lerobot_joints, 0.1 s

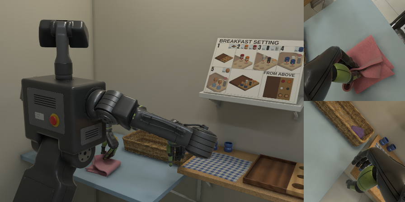R joints 41 70 -63 124 41 -53 46, 422 -253 123, 1 1 -100, 96 28 1, 45, tips 15 17 124, 21 76 125, 4 77 125, -12 77 122, -27 79 109. L joints 76 40 -106 98 91 -54 -26, 386 138 53, -19 32 -93, -8 94 33, 0, tips 16 -36 126, 22 -52 126, 2 -50 125, -13 -47 122, -27 -49 109. Torso joints 474. Base. Camera -708 -872 707, 81 53 -23, 55 -83 2
{"right_j1.pos": 41.4, "right_j2.pos": 70.5, "right_j3.pos": -63.2, "right_j4.pos": 124.0, "right_j5.pos": 40.6, "right_j6.pos": -52.9, "right_j7.pos": 45.9, "right_grip.pos": 46, "right_thumb_x.pos": 14.9, "right_thumb_y.pos": 17.3, "right_thumb_z.pos": 124.2, "right_index_x.pos": 20.7, "right_index_y.pos": 76.4, "right_index_z.pos": 125.2, "right_middle_x.pos": 3.7, "right_middle_y.pos": 77.2, "right_middle_z.pos": 125.3, "right_ring_x.pos": -12.1, "right_ring_y.pos": 77.3, "right_ring_z.pos": 121.9, "right_little_x.pos": -27.3, "right_little_y.pos": 79.2, "right_little_z.pos": 109.5, "left_j1.pos": 76.4, "left_j2.pos": 39.8, "left_j3.pos": -106.2, "left_j4.pos": 98.4, "left_j5.pos": 91.2, "left_j6.pos": -54.5, "left_j7.pos": -25.5, "left_grip.pos": 0, "left_thumb_x.pos": 15.5, "left_thumb_y.pos": -35.8, "left_thumb_z.pos": 125.9, "left_index_x.pos": 21.8, "left_index_y.pos": -51.9, "left_index_z.pos": 126.2, "left_middle_x.pos": 2.4, "left_middle_y.pos": -50.1, "left_middle_z.pos": 125.0, "left_ring_x.pos": -12.9, "left_ring_y.pos": -47.4, "left_ring_z.pos": 121.9, "left_little_x.pos": -27.1, "left_little_y.pos": -48.7, "left_little_z.pos": 109.0, "t1.pos": 473.8, "forward.pos": 0.0, "left.pos": 0.0, "turn_left.pos": 0.0}

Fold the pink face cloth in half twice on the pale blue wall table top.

{"right_j1.pos": 41.3, "right_j2.pos": 70.5, "right_j3.pos": -63.2, "right_j4.pos": 124.1, "right_j5.pos": 40.5, "right_j6.pos": -52.9, "right_j7.pos": 45.9, "right_grip.pos": 47, "right_thumb_x.pos": 14.9, "right_thumb_y.pos": 17.0, "right_thumb_z.pos": 124.2, "right_index_x.pos": 20.7, "right_index_y.pos": 76.5, "right_index_z.pos": 125.2, "right_middle_x.pos": 3.8, "right_middle_y.pos": 77.2, "right_middle_z.pos": 125.3, "right_ring_x.pos": -12.0, "right_ring_y.pos": 77.3, "right_ring_z.pos": 121.9, "right_little_x.pos": -27.3, "right_little_y.pos": 79.4, "right_little_z.pos": 109.5, "left_j1.pos": 76.4, "left_j2.pos": 39.4, "left_j3.pos": -105.9, "left_j4.pos": 97.4, "left_j5.pos": 91.7, "left_j6.pos": -54.8, "left_j7.pos": -26.6, "left_grip.pos": 0, "left_thumb_x.pos": 19.6, "left_thumb_y.pos": -77.1, "left_thumb_z.pos": 105.1, "left_index_x.pos": 19.1, "left_index_y.pos": -29.6, "left_index_z.pos": 115.0, "left_middle_x.pos": 4.6, "left_middle_y.pos": -41.0, "left_middle_z.pos": 120.2, "left_ring_x.pos": -12.9, "left_ring_y.pos": -47.6, "left_ring_z.pos": 121.8, "left_little_x.pos": -27.5, "left_little_y.pos": -49.6, "left_little_z.pos": 109.0, "t1.pos": 473.8, "forward.pos": 0.0, "left.pos": 0.0, "turn_left.pos": 0.0}
